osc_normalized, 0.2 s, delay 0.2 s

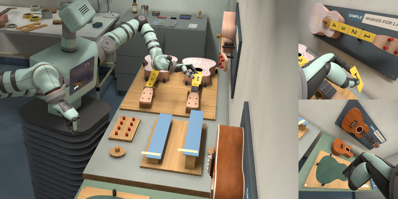R 382 -433 287, 0 0 -100, 97 -25 0, 0, tips 17 37 67, 15 39 104, 5 37 62. L 520 397 175, 87 -35 -34, -40 -91 -9, 14, tips 15 -14 105, 14 -44 105, 5 -38 54. Base. Camera 1005 -1164 934, -38 79 -49, 90 44 2

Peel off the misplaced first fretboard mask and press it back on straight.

[0.000, 0.000, 0.000, 0.000, 0.000, 0.000, 1.00, 0.000, 0.000, 0.000, 0.000, 0.000, 0.000, 0.000, 0.000, 0.000, -0.069, 0.090, -0.036, 0.128, 0.070, 0.107, 0.65, 0.000, 0.000, 0.000, 0.000, 0.000, 0.000, 0.000, 0.000, 0.000, 0.000, 0.000, 0.000]
